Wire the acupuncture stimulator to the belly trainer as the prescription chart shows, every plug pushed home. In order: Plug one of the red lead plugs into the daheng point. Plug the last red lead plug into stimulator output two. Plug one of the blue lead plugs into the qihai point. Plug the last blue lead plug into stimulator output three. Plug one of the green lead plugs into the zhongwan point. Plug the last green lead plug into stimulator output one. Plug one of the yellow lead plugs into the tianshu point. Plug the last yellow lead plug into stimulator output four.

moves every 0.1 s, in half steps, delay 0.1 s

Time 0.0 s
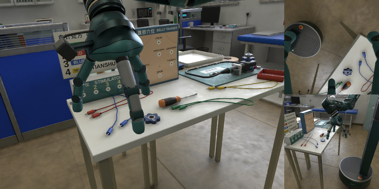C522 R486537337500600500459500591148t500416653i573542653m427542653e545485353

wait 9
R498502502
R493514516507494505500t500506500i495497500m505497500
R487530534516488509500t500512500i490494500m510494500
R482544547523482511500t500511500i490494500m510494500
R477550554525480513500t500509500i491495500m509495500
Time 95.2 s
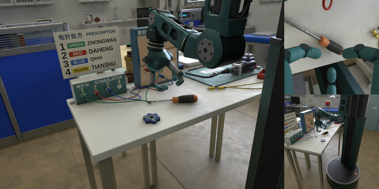C522 R526565431547588503588453506044t500470638i526515636m473515637e544521373

Rt500518498
Rt500522490
Rt500522489
Rt500520487
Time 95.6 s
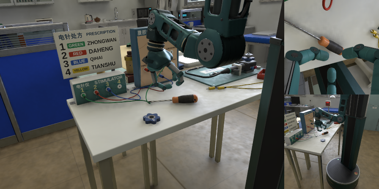C522 R526565431547588504588453506031t500489638i526515636m473515637e544521373

Rt500519485
Rt500517483
Rt500515484
Rt500514485
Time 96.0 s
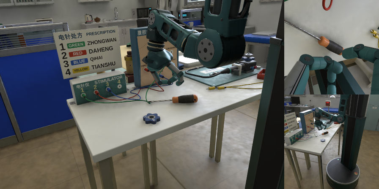C522 R526565431547588504588453506036t500517618i526515636m473515637e544521373

hold
hold
R504524499499502504500
R506550501500506510500t500501500
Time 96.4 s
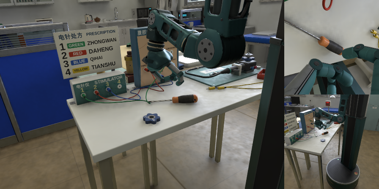C522 R526566431546589504588453506043t500529606i526515636m473515637e545521373

R508568500501508512500t500501501
R506570499500506510500
R504558499499504506500
R502540500501502504500
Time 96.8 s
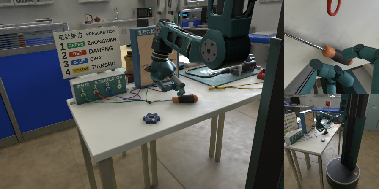C522 R527579431540592501592460502044t500530606i526515636m473515637e546521370

R500520502
hold
R500500500
hold
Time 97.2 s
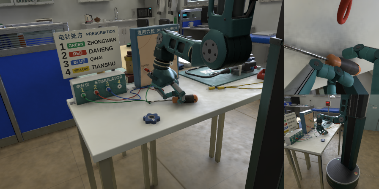C522 R527583431539592501592461502044t500530606i526515636m473515637e546521370

Ri493496503m507496503
hold
Ri492495502m508495501
Ri490494498m510494498
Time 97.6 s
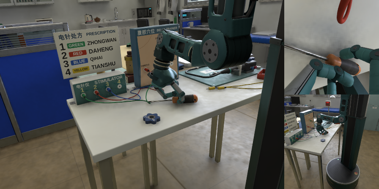C522 R527583431539592501592461502036t500530606i521512639m479512639e547521370

Ri489494497m511494497
Ri489494496m511494496
Ri489494495m511493495
hold
hold
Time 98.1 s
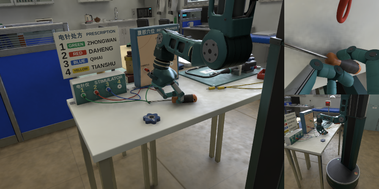C522 R527583431539592501592461501030t500530606i517510640m483510640e546521370

hold
R512500499500492500500t500500498
R524498499500484500500
R530496497500474500500
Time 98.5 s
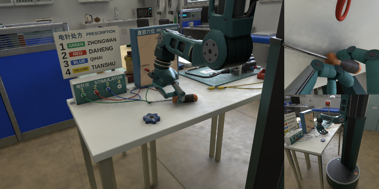C522 R530583431539592503592461506029t500530605i517510640m482510641e547521369

R526494498500466500500
R520496500500462500500
R516496500500460500500
R512498499500460498500
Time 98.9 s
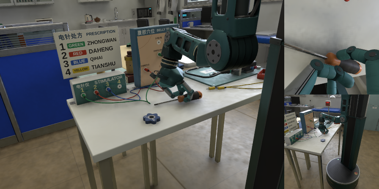C522 R534582431537592513587461530029t500530604i517510640m482510641e548521366

R508498500500462498500
R506498501500462498500
R507498503500462500500
R507500503500462500500
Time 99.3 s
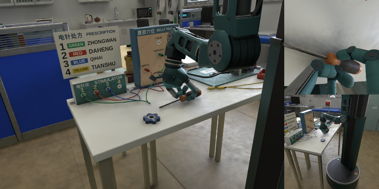C522 R536581432532592523575460553029t500530605i517510640m482510641e548521364

R504500501500462500500
R502500502500460500500
R502498502500460500500
R502498502500462498500
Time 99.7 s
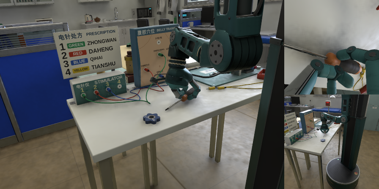C522 R536581432524592531557461572029t500530604i517510640m482510641e549521363

R502500502500462498500
R503500503500462500500
R502500502500460500500
R503500503500460500500
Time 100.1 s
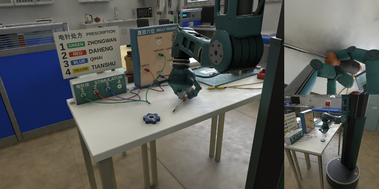C522 R536581433515592537535460585029t500530605i517510640m482510641e549521362

R502500502500462500500
R502500502500462500500
R502500502502462500500
R502500502500462500500
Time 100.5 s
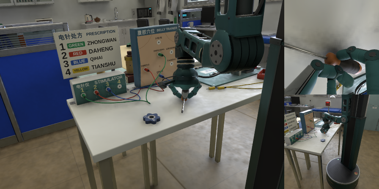C522 R537581433504592540511460591029t500530604i517510640m482510641e549521362

R502500502500460500500
R502500502500460500500
R502500502500462500500
R502500502500462498500
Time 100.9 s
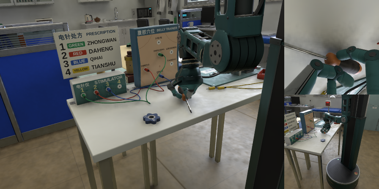C522 R537581434494592540488460591029t500530604i517510640m482510641e548521362

R502498502500460498500
R502498500500460500500
R502500500500462500500
R502500500500462500500
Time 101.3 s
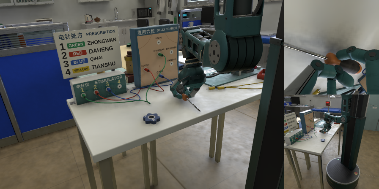C522 R537581434482592535460460583029t500530605i517510640m482510641e548521362

R500500500500462500500
R502500500500460500500
R502500500500460500500
R502500498500462500500
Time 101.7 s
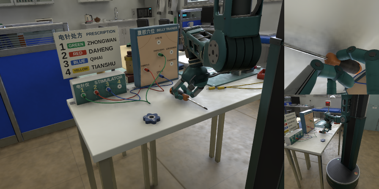C522 R537581433473592529438460568029t500530604i517510640m482510641e548521363

R502500498500462498500
R502500498502462500500
R501498496500460500500
R501500494500460500500
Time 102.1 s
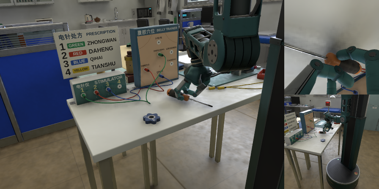C522 R537581432466592520422460548029t500530605i517510640m482510641e548521363

R499500496500462498500
R499500496500462498500
R497500497500462500500
R497500495500460500500
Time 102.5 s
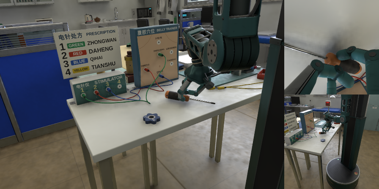C522 R537581431463592511412461528029t500530604i517510640m482510641e548521364

R497500495500464500500
R499500496502476500500
hold
hold
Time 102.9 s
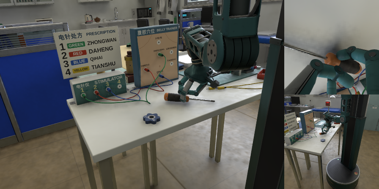C522 R536582430461592503408461508029t500530604i517510640m482510641e548521364

R500500500
R500500500500498500500
R497502497498484500500
R497502495500470500500
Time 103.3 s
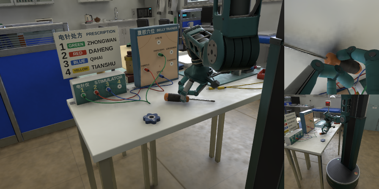C522 R536582430461592503408461507029t500530605i517510640m482510641e548521364

R494502493500462500500
R494500491500462500500
R494502491500462500500
R494502489500462500500
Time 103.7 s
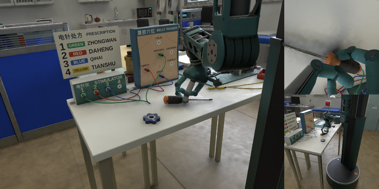C522 R535582428462592491410461480029t500530604i517510640m482510641e548521364

R492502490500462500500
R492502492500466500500
R494502491500472500500
R494502493500480500500
